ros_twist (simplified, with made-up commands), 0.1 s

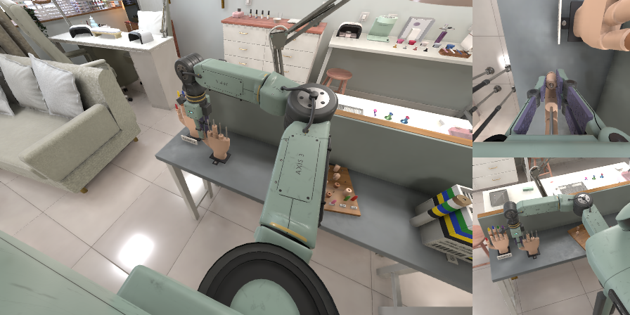R 676 341 114, 0 0 -100, 100 -9 0, 16. Base. Camera 229 28 565, 62 23 -75, 35 -93 0

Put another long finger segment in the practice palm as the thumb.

twist: {linear: {x: 0.001, y: 0.000, z: -0.005}, angular: {x: 0.00, y: 0.00, z: 0.00}}
gripper: {position: 0.032}
cmd_vel: {linear: {x: 0.000, y: 0.000}, angular: {z: 0.00}}
